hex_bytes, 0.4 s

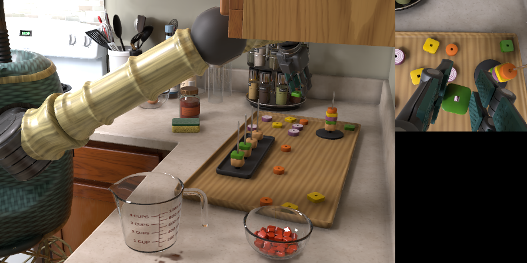R 331 404 1480, 33 87 37, 75 -1 -66, 32. Base. Camera 1490, 0 36 93, 100 0 0

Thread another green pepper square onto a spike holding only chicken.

7515AD62664980FAEEBAA800800800
